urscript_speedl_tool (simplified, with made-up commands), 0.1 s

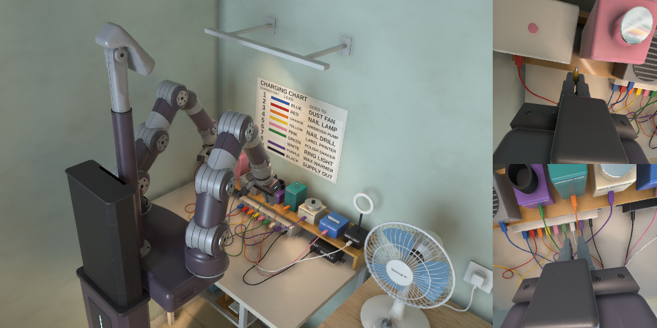R 131 990 1412, 26 93 27, 72 0 -69, 14. L -67 1021 1689, 23 95 23, 72 0 -69, 9. Base. Camera 1154, 2 51 86, 100 -4 0

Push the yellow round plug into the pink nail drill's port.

right: speedl(in_tool([0.000, 0.000, 0.000, 0.00, 0.00, 0.00]), a=5)
right: rq_move(218)
left: speedl(in_tool([-0.007, 0.099, 0.051, 0.00, 0.00, 0.00]), a=5)
left: rq_move(254)
set_base([0.000, 0.000, 0.00])
